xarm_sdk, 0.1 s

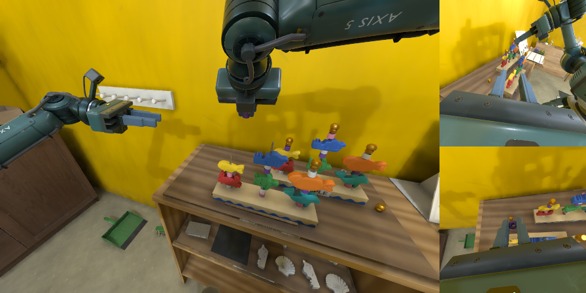R 476 -90 296, 69 -19 -70, -25 -97 2, 16. L 489 147 272, -1 -99 -16, -100 1 -1, 27. Base. Camera 119 -5 409, 86 -4 -52, -5 -100 0
right.set_servo_cartesian([476.0, -90.0, 295.8, 178.7, -45.4, -13.7])
right.set_gripper_position(126)
left.set_servo_cartesian([488.6, 147.2, 272.5, -176.8, -81.0, -93.6])
left.set_gripper_position(211)
base.move(0.0, 0.0, 0.0)

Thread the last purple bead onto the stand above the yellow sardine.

right.set_servo_cartesian([472.4, -61.0, 254.6, 179.2, -46.8, -19.0])
right.set_gripper_position(103)
left.set_servo_cartesian([488.8, 147.5, 272.5, -176.8, -81.0, -93.6])
